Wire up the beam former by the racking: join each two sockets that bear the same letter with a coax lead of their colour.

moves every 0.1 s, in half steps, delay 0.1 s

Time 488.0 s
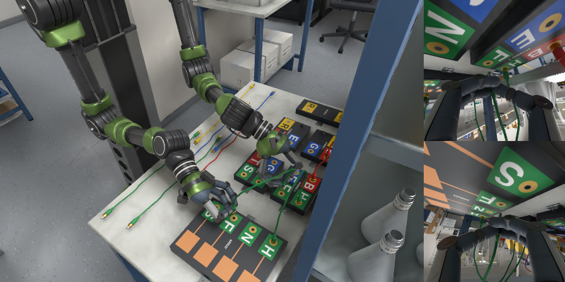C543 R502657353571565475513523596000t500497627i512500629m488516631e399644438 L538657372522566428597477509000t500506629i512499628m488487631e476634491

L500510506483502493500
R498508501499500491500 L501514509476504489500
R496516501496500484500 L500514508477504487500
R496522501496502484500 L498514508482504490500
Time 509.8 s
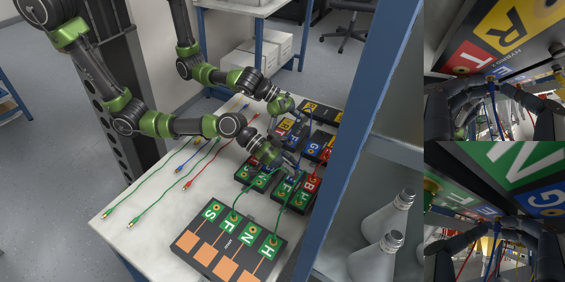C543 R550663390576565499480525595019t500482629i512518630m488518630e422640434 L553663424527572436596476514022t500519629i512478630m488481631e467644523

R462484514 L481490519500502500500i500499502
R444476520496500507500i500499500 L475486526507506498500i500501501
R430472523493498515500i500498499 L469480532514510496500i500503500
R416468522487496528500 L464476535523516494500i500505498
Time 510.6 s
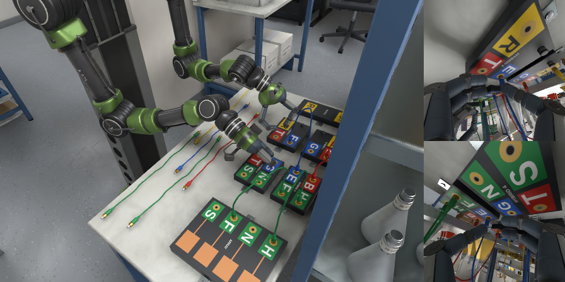C543 R531656395563578494473529592020t500481629i512518631m488518630e411643438 L545658433523580445596472499020t500519629i512481631m488482631e463645527

R392472496485490548500 L449474537540530491500
R394476490485488548500 L448474534540528491500
R394478484487488548500 L446476532540528491500
R396480478487486548500 L445476529538528491500
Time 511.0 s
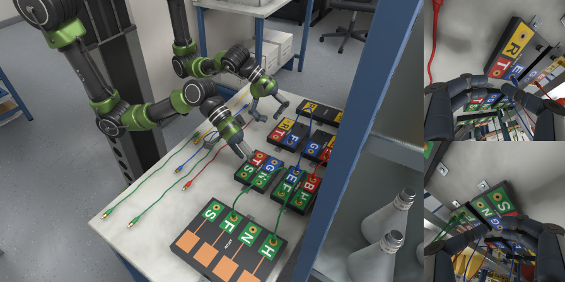C543 R513652394541591490460528587020t500481629i512518631m488518630e408643438 L537654439520590461592469476020t500519629i512482631m488482631e462645528

R395484474487484548500 L444478527538528491500
R396486470488482546500 L440480524538528491500
R395490468488482546500 L438480519540528491500
R398492464488480545500 L435484514540528491500
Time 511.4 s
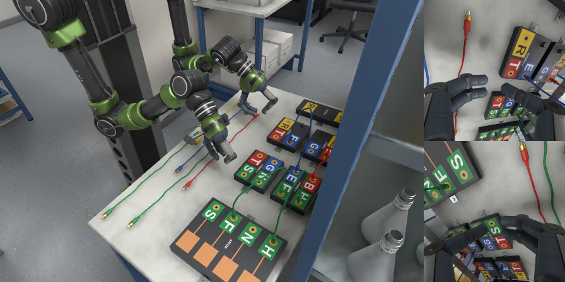C543 R495649390517597485446522581020t500481629i512518631m488518630e407644438 L528650444520596479585472456020t500519629i512482631m488482631e462645528

R399494461488478545500 L434486509540528491500
R400496457488476545500 L432490504540528491500
R401500455489476543500 L432492498538528493500
R401504453489476543500 L431498491538528493500
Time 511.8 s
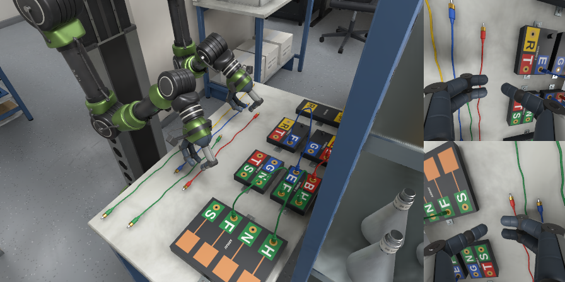C543 R478648384494598479432512573020t500481629i512518631m488518630e404644438 L517648446523597498575480437020t500519629i512482631m488482631e462645525

R404506452488474540500 L434504484538528491500
R405508448488472540500 L436512478540528491500
R408514447488472540500 L439518473540528491500
R408518445488470540500 L444526470540528491500
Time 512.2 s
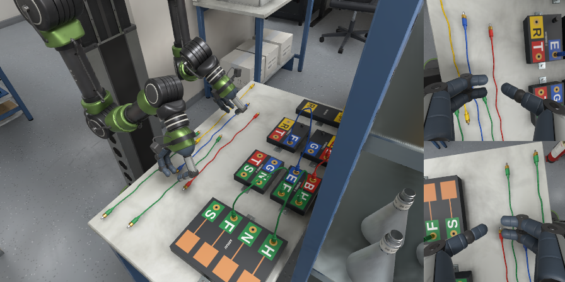C543 R462649375476592470421499562020t500481629i512518631m488518630e399645439 L506649444529594515563492423020t500519629i512482631m488482631e462644520

R410522445486470540500 L449532468538528491500
R413528444486470540500 L456538468538528493500
R416534445484470537500 L461544469538528493500
R429542451484468537500 L472546475538528493500
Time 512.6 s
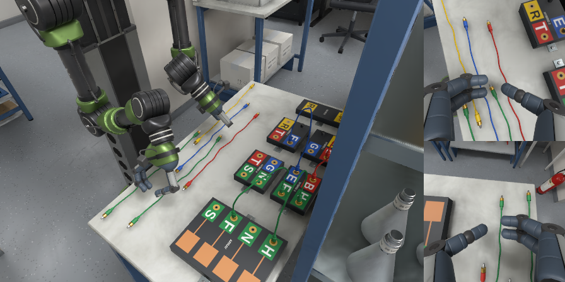C543 R446652365462583459414484548020t500481629i512518631m488518630e393645443 L498653439538587531550508414020t500519629i512482631m488482631e461643514

R441546459485468535500 L481546481538526491500
R462546474486472531500 L487540488534524492500
R476542484488478526500 L494532494527520494500
R489528495491486516500 L496520499516514496500
